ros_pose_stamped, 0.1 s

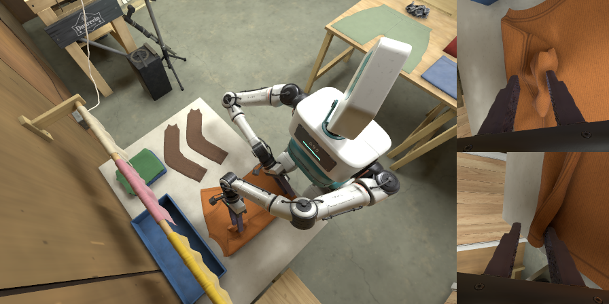R 240 57 40, -11 84 -53, 7 -53 -85, 36. L 532 46 46, 20 53 -83, 9 -85 -52, 40. Base. Camera 611 165 1152, -20 -37 -91, -84 55 -4
right_pose: {position: {x: 0.2396, y: 0.0571, z: 0.0397}, orientation: {x: -0.874, y: -0.056, z: 0.033, w: 0.481}}
right_gripper: {position: 0.0359}
left_pose: {position: {x: 0.5324, y: 0.0455, z: 0.0464}, orientation: {x: -0.955, y: -0.015, z: -0.110, w: 0.273}}
left_gripper: {position: 0.0397}
base: {forward: 0.0000, left: 0.0000, turn_left: 0.000}

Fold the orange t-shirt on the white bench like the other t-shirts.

right_pose: {position: {x: 0.2403, y: 0.0506, z: 0.0401}, orientation: {x: -0.874, y: -0.056, z: 0.033, w: 0.482}}
left_pose: {position: {x: 0.5322, y: 0.0406, z: 0.0471}, orientation: {x: -0.960, y: -0.014, z: -0.112, w: 0.256}}
